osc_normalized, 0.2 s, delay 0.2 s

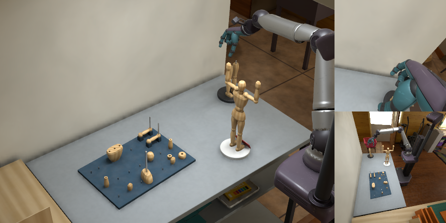R 719 -117 321, 10 35 -93, 97 -25 1, 50, tips 15 2 124, 15 91 126, 7 43 74, -10 40 66, -21 40 59. Base. Camera -703 1328 1517, 62 -49 -61, -62 -79 0

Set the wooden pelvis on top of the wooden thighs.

[-0.086, 0.285, 0.049, 0.000, 0.000, 0.000, -0.05, 0.000, 0.000, 0.000, 0.000, 0.000, 0.000, 0.000, 0.000, 0.000, 0.000, 0.000, 0.000, 0.000, 0.000, 0.000, 0.000, 0.000, 0.000]
